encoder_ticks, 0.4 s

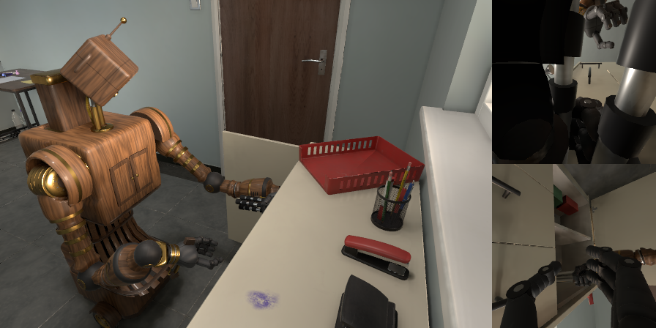R joints 11 6 121 53 -86 -127, 559 -90 168, 48 73 -48, -84 55 0, 39, tips 0 -29 145, 23 27 146, 0 27 147, -23 27 147. L joints 43 7 56 -73 93 93, 675 83 246, -1 -98 19, 11 -19 -98, 0, tips 0 11 141, 23 16 78, 0 15 78, -23 14 79. Torso joints 341. Camera 976 -704 911, -38 79 -48, 90 43 -1
2178,2122,3420,2646,1074,609,39,0,-29,145,23,27,146,0,27,147,-23,27,147,2537,2133,2680,1219,3105,3105,0,0,11,141,23,16,78,0,15,78,-23,14,79,341

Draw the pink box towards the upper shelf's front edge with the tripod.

2178,2122,3421,2647,1075,609,38,0,-30,145,23,28,146,0,27,147,-23,27,146,2628,2116,2438,1228,3127,2950,0,0,-15,132,23,-11,20,0,-12,19,-23,-14,19,341
